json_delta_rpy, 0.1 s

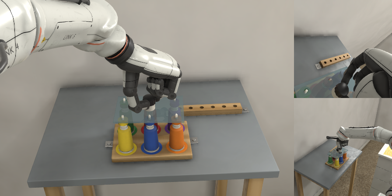R 634 -170 124, 2 -1 -100, 56 -83 2, 9, tips 15 45 153, 28 87 156, 9 64 89, -15 61 79, -31 59 73. Camera -87 -207 627, 83 6 -55, 4 -100 -5

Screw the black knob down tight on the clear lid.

{"arm": {"position": {"x": -0.3, "y": 1.0, "z": 0.1}, "rotation": {"roll": 0.0, "pitch": 0.0, "yaw": -1.2}, "grip": 0.00, "thumb": {"thumb_x": 1.0, "thumb_y": 0.9, "thumb_z": 0.0}}}
